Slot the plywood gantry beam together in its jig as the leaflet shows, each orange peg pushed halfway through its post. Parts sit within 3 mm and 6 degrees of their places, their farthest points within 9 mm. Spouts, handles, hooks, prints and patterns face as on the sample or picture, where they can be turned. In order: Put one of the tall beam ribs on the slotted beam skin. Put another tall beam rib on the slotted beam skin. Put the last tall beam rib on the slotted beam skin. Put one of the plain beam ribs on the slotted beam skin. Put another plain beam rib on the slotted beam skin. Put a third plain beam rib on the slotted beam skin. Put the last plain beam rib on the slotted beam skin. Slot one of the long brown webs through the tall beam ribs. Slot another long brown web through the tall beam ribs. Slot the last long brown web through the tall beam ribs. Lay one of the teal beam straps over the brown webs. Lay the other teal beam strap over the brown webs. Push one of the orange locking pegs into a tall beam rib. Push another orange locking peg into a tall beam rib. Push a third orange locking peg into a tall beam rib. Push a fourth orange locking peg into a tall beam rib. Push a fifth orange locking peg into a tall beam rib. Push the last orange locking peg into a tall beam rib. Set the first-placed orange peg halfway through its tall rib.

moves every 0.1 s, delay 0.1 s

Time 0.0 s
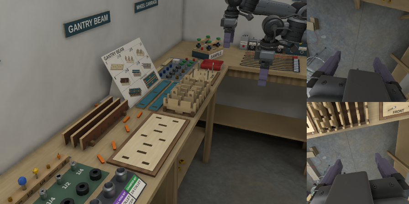C527 R591595592500600500541500591094e678560605 L607610510500600500541500591094e693562485

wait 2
Re498499505
hold
Re497499507
hold
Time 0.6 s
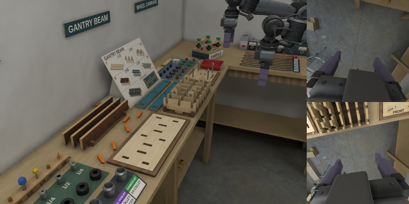C527 R591595592500600500542500591094e677560607 L607610510500600500541500591094e693562485

hold
Re498499503
hold
hold
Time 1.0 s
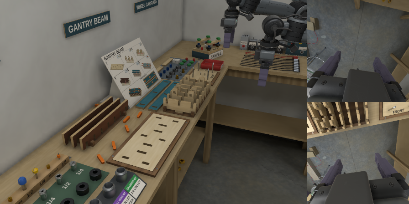C527 R591595592500600500541500591094e677560608 L607610510500600500541500591094e693562485

hold
hold
B501503494
B503509482
B505515470
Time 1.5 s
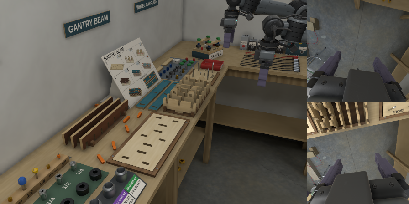C527 R591596593500600500543500590094e677560607 L606610511500600500543500591094e691562484

B508521458
B510526448
B511531440
B512534433
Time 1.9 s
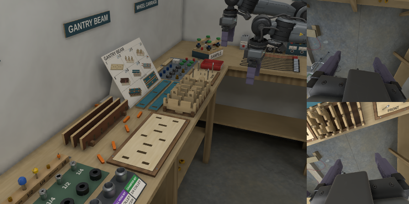C527 R590595599500600500553500585094e678560603 L596610515500600500553500585094e679562480

B514536428
B515537425
B515537424
B514537426
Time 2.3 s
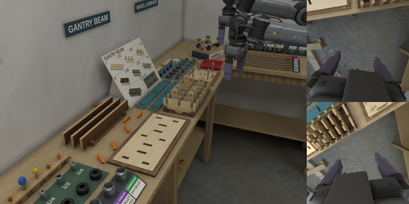C527 R591595609500600500570500572094e678560595 L579610527500600500570500572094e652562474

B514535430
B513532435
B511528442
B508524452
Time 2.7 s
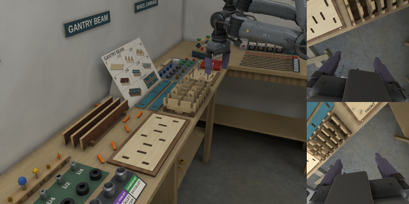C527 R595595620500600500584500555094e676560587 L564610542500600500584500555094e625562475

B506519463
B505513474
B503507486
hold
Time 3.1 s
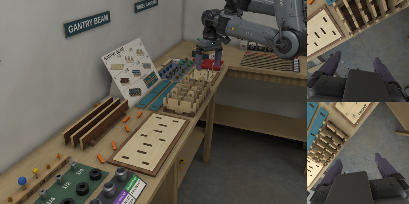C527 R598595625500600500590500544094e674560583 L558610551500600500590500544094e610562477

hold
hold
hold
hold
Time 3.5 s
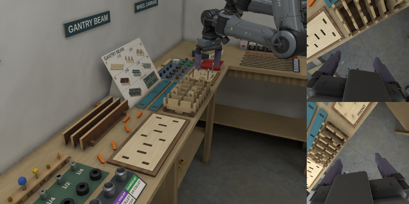C527 R598595625500600500590500544094e674560583 L558610552500600500590500544094e609562478

R504500505500502500500 L496505503500497500460
R509500513500504500500 L490511508500492500460
R518500525500507500500 L482521515500485500460
R526500535500510500500 L474530520500479500500
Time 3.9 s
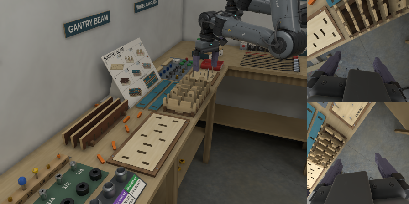C527 R601595629500600500592500540094e675560584 L555613554500600500586500552094e608563480

R534500542500512500500 L469536525500474500460
R540500545500513500500 L467539527500472500460
R544500544500514500500 L470539524500472500472
R545500541500514500500 L475538520500473501500
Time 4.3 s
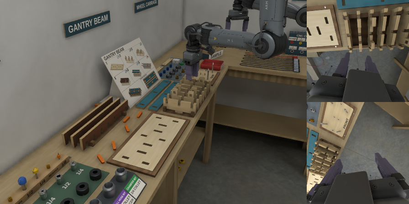C527 R617596648500600500598500522094e680560588 L541630565501600500559500581038e600567494

R544500535500513499500 L481541515500483501500
R540500529501512499500 L488541510
R528500519501508500500 L495531504
R517500511500505500500 L499520500
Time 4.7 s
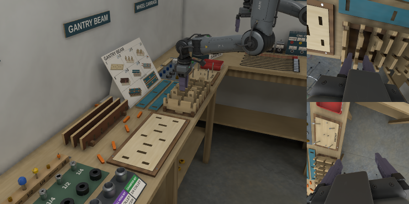C527 R635595662500600500600500503094e687559593 L534647571501600500541500591032e594568508

R507500505 L499510499
R502500502
L500501500
hold
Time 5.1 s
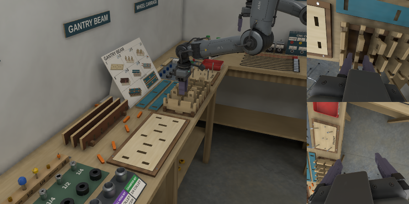C527 R638596664500600500600500500094e688559593 L534651571500600500542500591032e594568510

L500500500
hold
L500500500
L500505500
L500511500
L500518501501499500500
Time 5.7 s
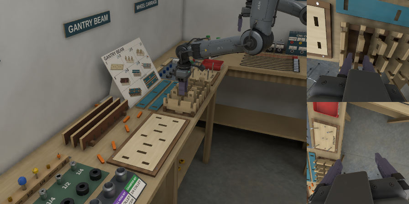C527 R638596664500600500600500500094e688559593 L534653571500600500542500591032e594568511

L500522501
L500520500
L500513500
L500506500
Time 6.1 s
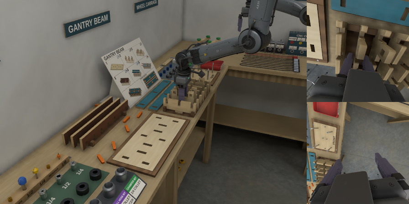C527 R638596664500600500600500500094e688559593 L534660571500600500541499591032e593568514

L500502500
hold
L500500500500500500468
hold
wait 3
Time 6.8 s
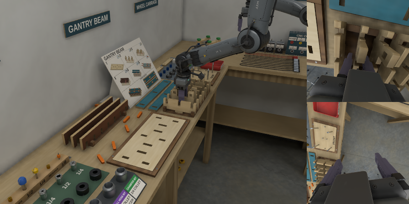C527 R638596664500600500600500500094e688559593 L534662571500600501541499591032e592568515

hold
hold
hold
hold
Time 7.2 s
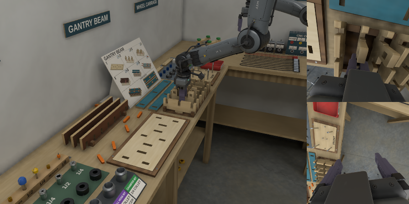C527 R638596664500600500600500500094e688559593 L534662571500600501541499591012e592568515

hold
L500492500
L499482499
L497467496
L494456490
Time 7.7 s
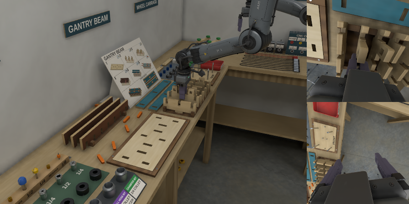C527 R638596664500600500600500500094e688559593 L534657571500600501541499591011e593568513

L486463473
L478476457
L472487447
L471494445
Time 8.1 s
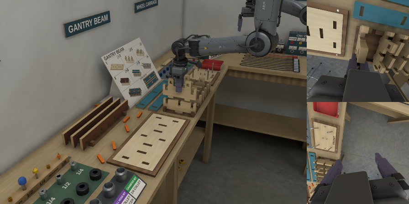C527 R638596664500600500600500500094e688559593 L525642554500600501541499591011e598568504

L471498444
L471497445
L471497445
L471497445
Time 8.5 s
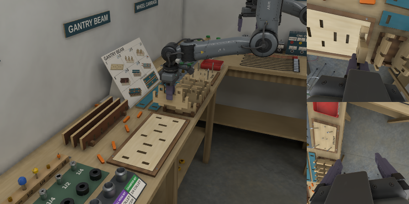C527 R638596664500600500600500500094e688559593 L514641533500600501541499591011e598568504

L471497445
L470496445
L470496445
L471497445
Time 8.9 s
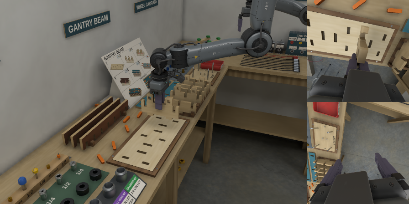C527 R638596664500600500600500500094e688559593 L499639505500600501541499591011e588568505

L471497445
L471496445
L471496444
L472497445
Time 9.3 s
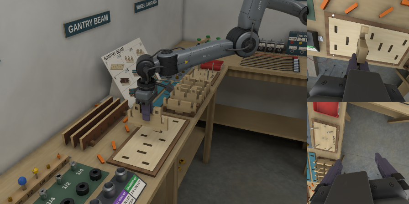C527 R638596664500600500600500500094e688559593 L487638480500600501541499591011e573566499

L475503453
L479510462
L488514477
L496514490
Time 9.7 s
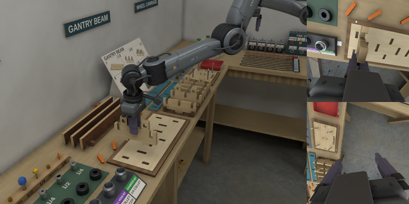C527 R638596664500600500600500500094e688559593 L478641465500600501541499591011e562562491

L500511499
L500505500
hold
hold
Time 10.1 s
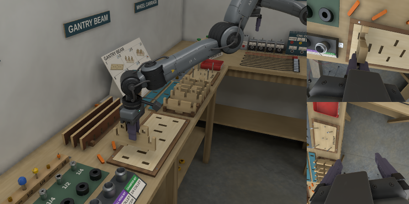C527 R638596664500600500600500500094e688559593 L478645463500600500541499591011e559560489

hold
R500502500 L500502501
R500509500e501509501 L500509500e501510501
R500518500e501518501 L500517500e502519501
R500522500e500522500 L501522500e501523500
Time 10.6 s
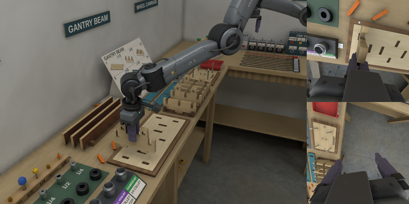C527 R638600664500600500600500500094e688563594 L478649463500600501541499591011e559564489

R500522500e500521500 L500522500e500521499
R500519500e500520500 L499518500e501521500
R500512500e501515501 L500511500e502516501
L500504500
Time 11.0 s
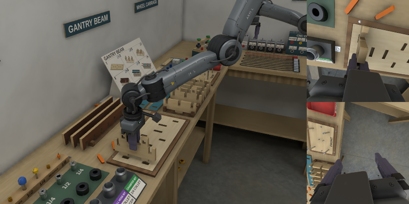C527 R638608664500600500600500500094e688570594 L478657463500600500541500591011e559571489

hold
hold
hold
hold
L500504500499501500500
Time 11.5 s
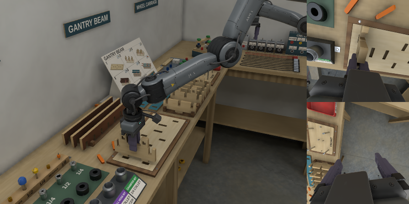C527 R638608664500600500600500500094e688572594 L478657463500600501541499591011e559572489

L500508499
L501510499
L500509500499500501500
L500510500
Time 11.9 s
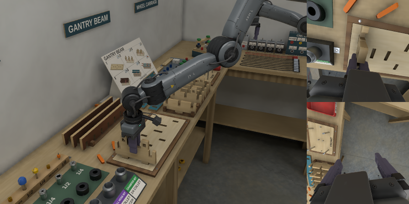C527 R638608664500600500600500500094e688572594 L478660463500600500542500591011e558572488

L501511500500500501500
L501508500500500501500
hold
L501503500500500500500
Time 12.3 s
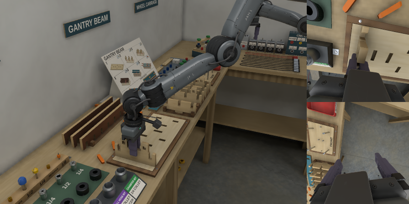C527 R637608664500600500600500500094e688572594 L478663463499600499542501591011e557571488

L501501500
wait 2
L500501500500500499521
hold
L500501500500500500500
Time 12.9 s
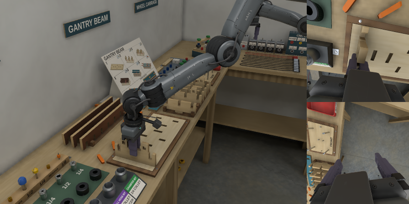C527 R638608664500600500600500500094e688572594 L478663463500600499542501591011e557571488

hold
hold
hold
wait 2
L501492500
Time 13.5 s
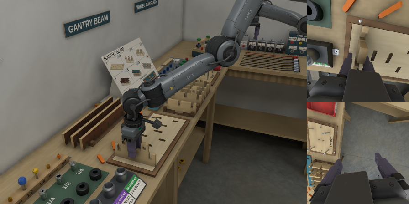C527 R638608664500600500600500500094e688572594 L478663463500600499542501591032e557571488

L501482501
L503470506
L507462515
L516470531
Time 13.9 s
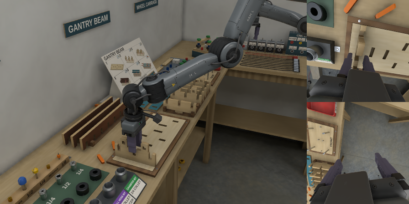C527 R638608664500600500600500500094e688572594 L479655464500600499542501591032e561574490

L524483546
L528493554
L528498555
L528499555
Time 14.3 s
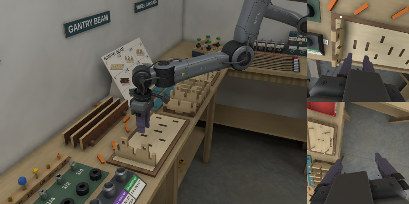C527 R638608664500600500600500500094e688572594 L488646482499600499542501591032e576579499

L529499555
L528499555
L528499554
L528499554
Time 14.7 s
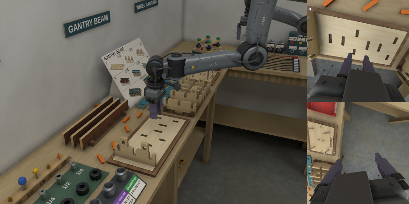C527 R638608664500600500600500500094e688572594 L501645509500600499542501591032e593581504

L528499554
L528499554
L528498554
L528498553
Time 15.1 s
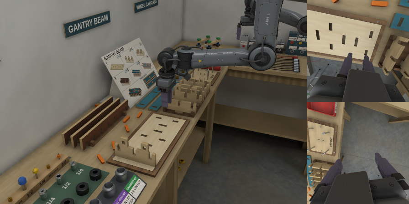C527 R638608664500600500600500500094e688572594 L512644530500600499542501591032e598580502

L527498554
L527499554
L528499554
L528498554
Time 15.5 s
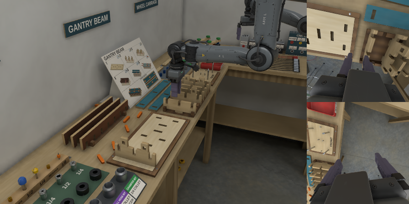C527 R638608664500600500600500500094e688572594 L526644557500600499542501591032e596580500

L527499553
L524507547
L520515539
L512517523
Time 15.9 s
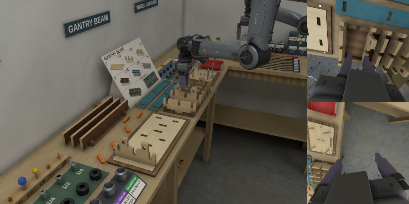C527 R638608664500600500600500500094e688572594 L537646578500600499542501591032e590581507

L504515509
L501510500
L500504500501500500500
hold
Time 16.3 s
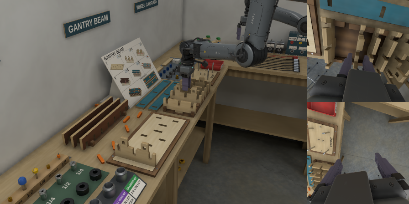C527 R638608664500600500600500500094e688572594 L540651582500600499542501591032e590581509

hold
L500505499
L500511500
L499518500
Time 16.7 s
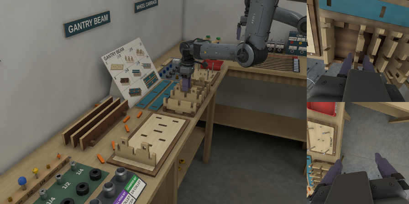C527 R638608664500600500600500500094e688572594 L540652582500600500541500591032e590581510

L499523500
L500520500501500499500
L500513500
L499506500
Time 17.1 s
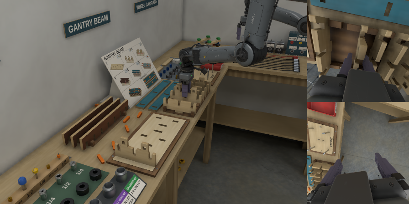C527 R638608664500600500600500500094e688572594 L539661582501600500542500591032e591580512

hold
L500500500
L500500500500500501468
hold
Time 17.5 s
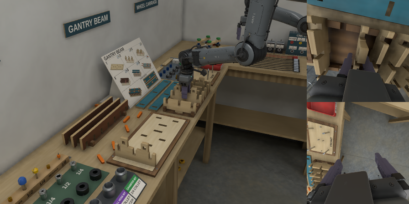C527 R638608664500600500600500500094e688572594 L539662582501600501542499591032e591580513

L500500500500500500500
L500500500
hold
hold
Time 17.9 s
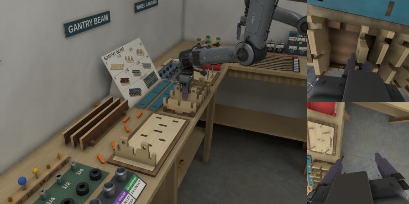C527 R638608664500600500600500500094e688572594 L539662582500600501542499591012e591580513

hold
hold
L500492500
L499481499
L496466495
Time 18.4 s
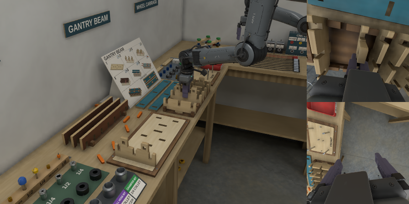C527 R638608664500600500600500500094e688572594 L539661582500600501542499591011e591580512

L493455487
L484462470
L475477454
L471491446
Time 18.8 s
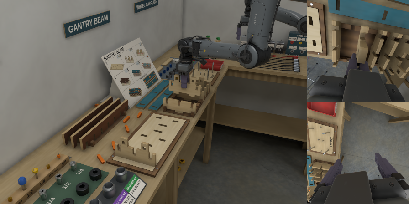C527 R638608664500600500600500500094e688572594 L535645576500600501542499591011e592581506

L470499444
L469503444
L469503444
L469502444
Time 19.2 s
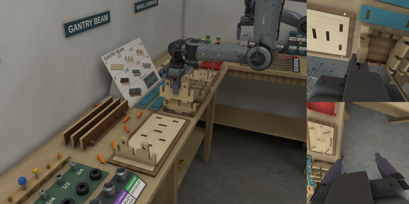C527 R638608664500600500600500500094e688572594 L522643551501600501542499591011e598580502

L469502444
L469502444
L469503444
L469503445
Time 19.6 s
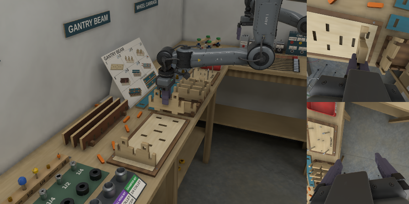C527 R638608664500600500600500500094e688572594 L509644527500600501542499591011e596581505

L471506448
L478516460
L485526472
L493526486
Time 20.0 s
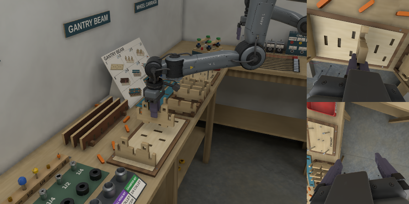C527 R637608664500600500600500500094e688572594 L497648505501600501542499591011e586580505

L497519495499500501500
L500511499
L500504500
hold
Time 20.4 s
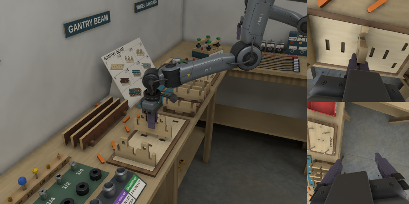C527 R638608664500600500600500500094e688572594 L495657501500600500542500591011e583580503

hold
hold
L500503500500500499500
L500508500
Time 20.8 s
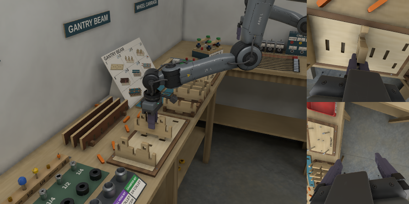C527 R638608664500600500600500500094e688572594 L495657501500600500542500591011e583580503

L500509500
L501509500
L501510500500500501500
L501510500
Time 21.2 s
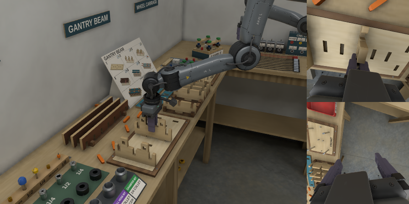C527 R637608664500600500600500500094e688572594 L495662501500600500542500591011e581580502

L501509500
hold
L501502500
L500500500
L500500500500500499500
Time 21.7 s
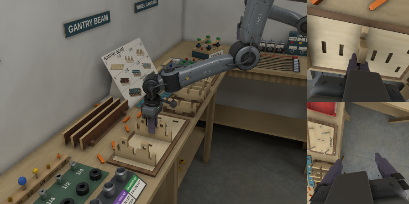C527 R637608664500600500600500500094e688572594 L495663501500600500542500591011e581580502

hold
hold
L500500501499500500521
hold
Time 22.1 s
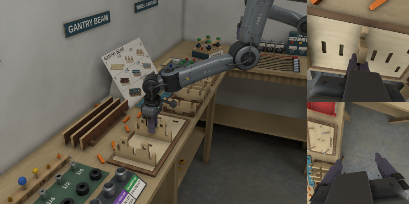C527 R638608664500600500600500500094e688572594 L495663501500600500542500591011e581580502

L500500500
hold
hold
hold
